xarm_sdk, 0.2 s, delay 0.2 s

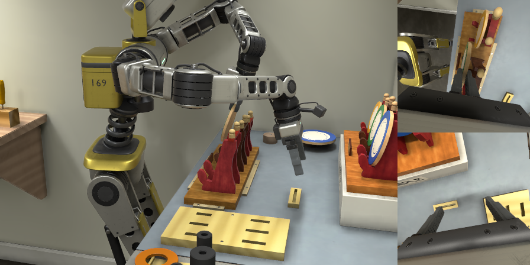R 505 -280 154, 28 -6 -96, -20 -98 0, 98. L 336 42 217, -26 10 -96, 93 -23 -28, 8. Base. Camera 296 -1525 640, -5 95 -31, 100 5 0
right.set_servo_cartesian([504.8, -280.5, 153.8, -179.9, -16.6, -11.8])
right.set_gripper_position(758)
left.set_servo_cartesian([336.4, 41.7, 216.7, -163.8, -2.1, 75.4])
left.set_gripper_position(65)
base.move(0.0, 0.0, 0.0)

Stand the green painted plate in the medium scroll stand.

right.set_servo_cartesian([504.7, -280.5, 153.2, -179.9, -16.6, -11.8])
left.set_servo_cartesian([341.2, 9.0, 197.3, -167.3, -0.2, 78.3])
left.set_gripper_position(0)
base.move(-0.2, 0.0, 0.0)
